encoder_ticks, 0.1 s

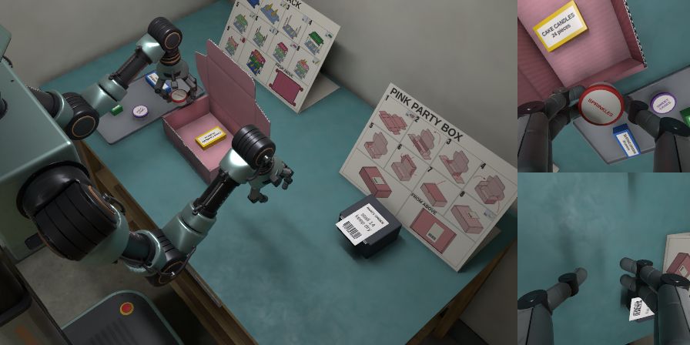R joints 17 -5 113 -3 -114 0, 524 -207 167, 29 5 -96, 96 -1 29, 40, tips 0 -29 145, 12 28 146, -12 28 146. L joints 28 4 87 4 -113 -32, 558 263 112, 4 0 -100, -85 53 -3, 41, tips 0 28 145, 12 -30 146, -12 -31 146. Torso joints 755. Base. Camera -4 -785 1231, 40 47 -79, 77 -64 0
2245,1990,3339,2018,755,2045,40,0,-29,145,12,28,146,-12,28,146,2370,2091,3043,2088,760,1682,41,0,28,145,12,-30,146,-12,-31,146,755,0,0,2048

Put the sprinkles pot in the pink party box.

2245,1991,3340,2019,756,2045,40,0,-29,145,12,28,146,-12,28,146,2385,2026,3018,2026,762,1909,26,0,17,142,12,-20,144,-12,-21,145,756,0,0,2048
